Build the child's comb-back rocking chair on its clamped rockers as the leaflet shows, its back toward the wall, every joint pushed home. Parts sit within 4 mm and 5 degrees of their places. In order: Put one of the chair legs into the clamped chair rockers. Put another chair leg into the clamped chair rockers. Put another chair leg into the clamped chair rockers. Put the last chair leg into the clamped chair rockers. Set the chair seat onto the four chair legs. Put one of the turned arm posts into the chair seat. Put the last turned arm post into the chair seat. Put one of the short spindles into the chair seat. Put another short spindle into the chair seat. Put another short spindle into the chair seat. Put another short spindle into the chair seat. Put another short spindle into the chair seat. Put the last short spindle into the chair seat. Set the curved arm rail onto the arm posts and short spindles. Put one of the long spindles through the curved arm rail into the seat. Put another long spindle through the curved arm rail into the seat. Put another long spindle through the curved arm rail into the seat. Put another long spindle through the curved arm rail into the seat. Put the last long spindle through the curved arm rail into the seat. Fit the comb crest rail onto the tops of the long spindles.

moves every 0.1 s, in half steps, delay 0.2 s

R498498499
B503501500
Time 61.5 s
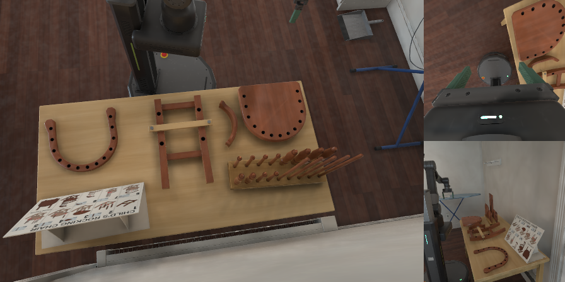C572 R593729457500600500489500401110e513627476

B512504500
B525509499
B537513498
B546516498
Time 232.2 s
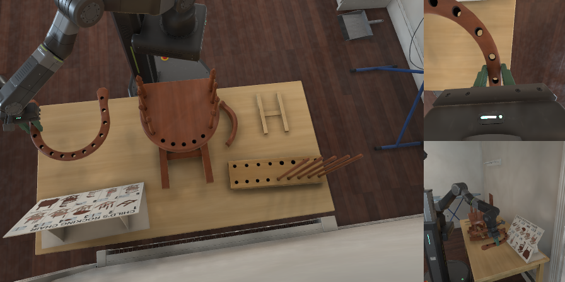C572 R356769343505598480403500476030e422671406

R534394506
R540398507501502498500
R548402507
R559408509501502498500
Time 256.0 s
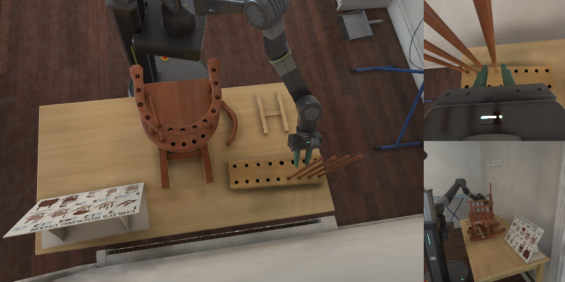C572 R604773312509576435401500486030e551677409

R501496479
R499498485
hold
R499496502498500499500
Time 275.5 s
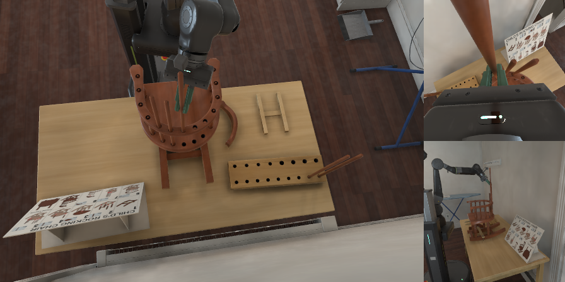C572 R492686326483576437404500527010e489625452

R501562503
R501562503
R501560503
R499552502
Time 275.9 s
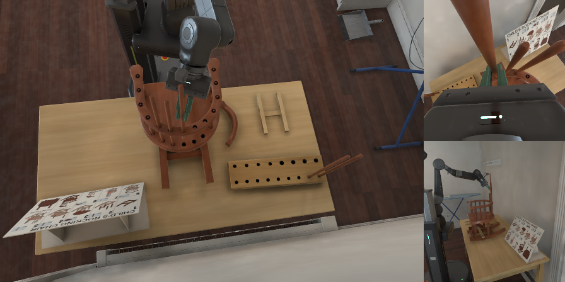C572 R492701327483576438404500527010e490626449

R499546502
R501536503
R501526503
R500524504
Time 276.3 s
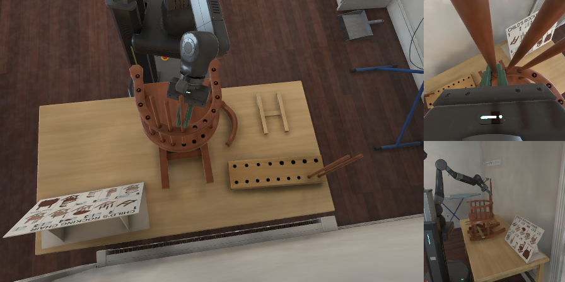C572 R492711327483576437404500527010e491627445

R501524503
R501522503
R501518503
R501510503
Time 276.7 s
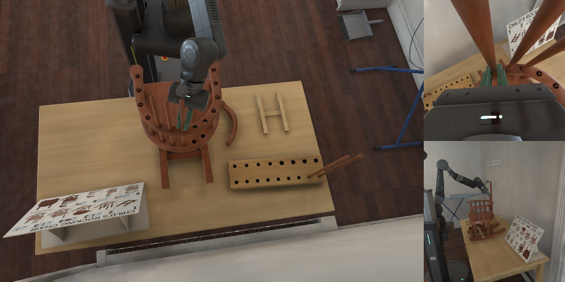C572 R492717327483576437404500527010e492628442

hold
R499504502
hold
hold
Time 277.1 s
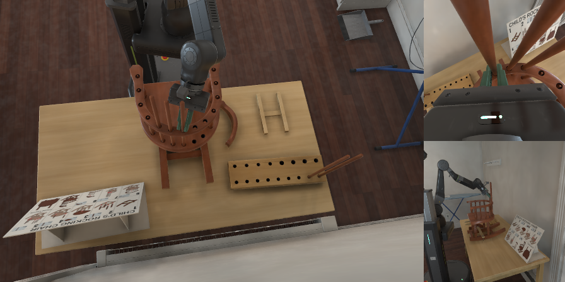C572 R492718327483576437404500527010e492628442

hold
R501504503500500500512
hold
hold
hold
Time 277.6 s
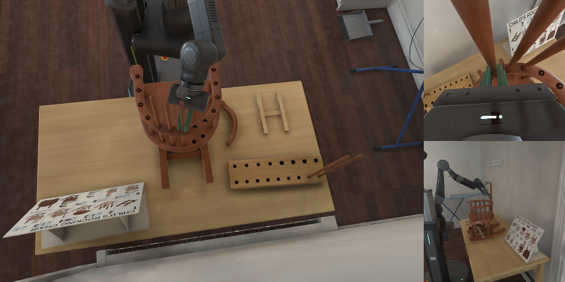C572 R492718327483576437404500527018e492628442

hold
hold
hold
R506498524
R514498548500500500508
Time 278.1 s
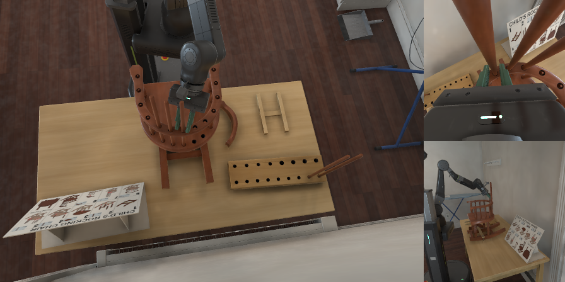C572 R492719327483576437404500527022e492628442

R522496560
R530498556
R555498542500498500500
R579496523500496500500
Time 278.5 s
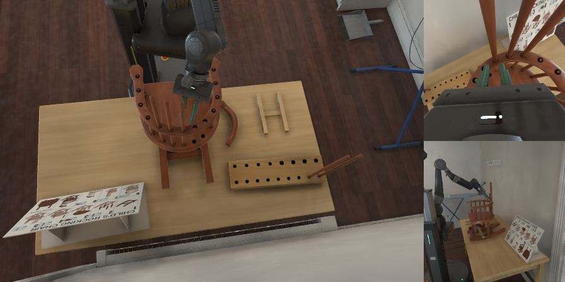C572 R497718338483576437404500527022e491626450

R595498504500496500500
R602500489500494500500
R604506484500494500500
R604518486500492500500
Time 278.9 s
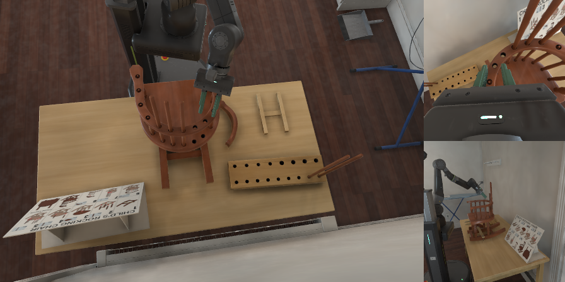C572 R520718339485576436403500523030e497626449

R601528487500490500500
R599534488500490500500
R596540489501490498500
R595544491501488498500
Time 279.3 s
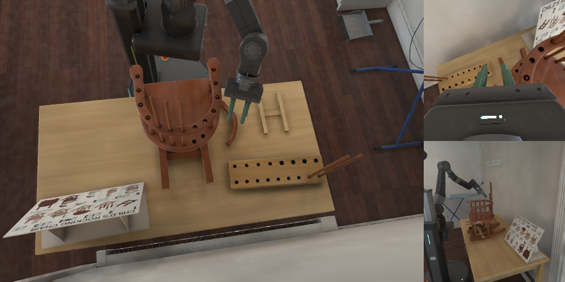C572 R539724335488576436402499517030e508631440

R595546491498486499500
R595548493498484499500
R593550492501484498500
R590552493501484498500
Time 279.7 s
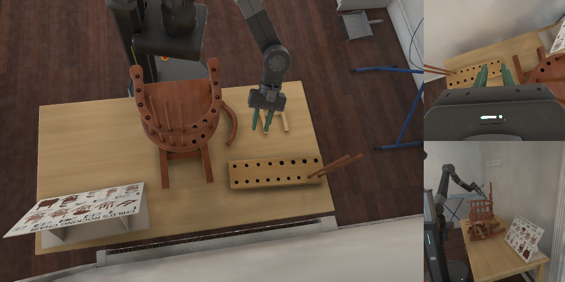C572 R561735333495576435400499507030e521638432

R590552493498482499500
R590552493498482499500
R590554493500484500500
R588554493500484500500
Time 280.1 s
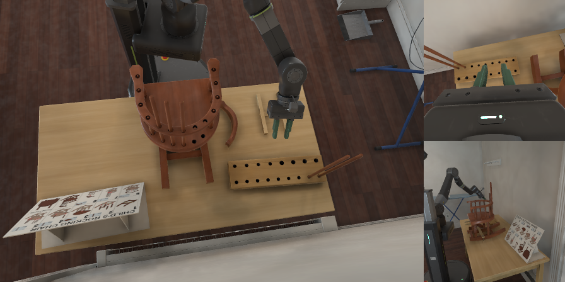C572 R584748330504576435400499493030e533648425

R589554491499484497500
R587552490499486497500
R588552488500488500500
R587552484500490500500
